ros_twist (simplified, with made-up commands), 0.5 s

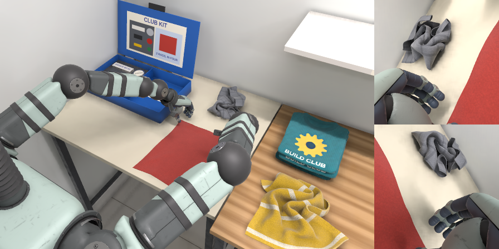R 678 -213 33, -2 0 -100, 95 32 -2, 32, tips 13 17 105, 17 62 105, 3 62 106, -11 63 102. L 680 23 33, 0 0 -100, -95 30 0, 33, tips 13 -17 104, 18 -63 105, 3 -62 105, -10 -62 102. Base. Camera -35 -469 853, 59 40 -70, 55 -84 -1

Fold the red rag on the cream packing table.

right_twist: {linear: {x: 0.001, y: 0.000, z: -0.035}, angular: {x: 0.00, y: 0.00, z: 0.00}}
right_gripper: {position: 0.032}
right_thumb: {thumb_x: 0.000, thumb_y: 0.000, thumb_z: 0.000}
right_index: {index_x: 0.000, index_y: 0.000, index_z: 0.000}
right_middle: {middle_x: 0.000, middle_y: 0.000, middle_z: 0.000}
right_ring: {ring_x: 0.000, ring_y: 0.000, ring_z: 0.000}
left_twist: {linear: {x: 0.000, y: 0.000, z: -0.035}, angular: {x: 0.00, y: 0.00, z: 0.00}}
left_gripper: {position: 0.032}
left_thumb: {thumb_x: -0.002, thumb_y: 0.002, thumb_z: 0.000}
left_index: {index_x: 0.000, index_y: 0.000, index_z: 0.000}
left_middle: {middle_x: 0.000, middle_y: 0.000, middle_z: 0.000}
left_ring: {ring_x: 0.000, ring_y: 0.000, ring_z: 0.000}
cmd_vel: {linear: {x: 0.000, y: 0.000}, angular: {z: 0.000}}
